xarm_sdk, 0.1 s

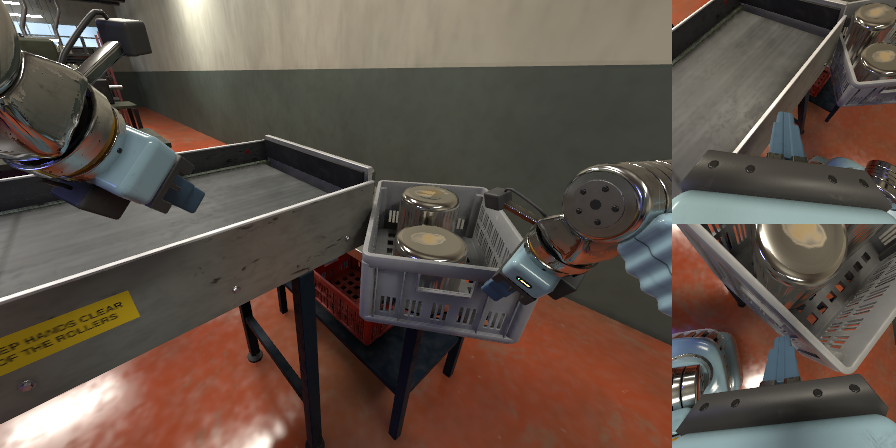R 135 -466 874, 40 -24 -88, 0 -96 27, 0. L 378 -121 1045, 50 -54 -67, -85 -47 -26, 0. Head -40 29. Camera 40 -60 1173, 67 -57 -48, -65 -76 0
right.set_servo_cartesian([134.9, -465.6, 873.8, 163.2, -22.8, 6.6])
right.set_gripper_position(0)
left.set_servo_cartesian([378.0, -121.2, 1045.3, -159.1, -44.0, -75.9])
left.set_gripper_position(0)
head.move(-40.2, 28.5)

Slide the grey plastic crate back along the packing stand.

right.set_servo_cartesian([139.8, -475.9, 875.4, 163.0, -22.6, 6.9])
left.set_servo_cartesian([378.1, -121.1, 1045.3, -159.1, -44.0, -75.8])
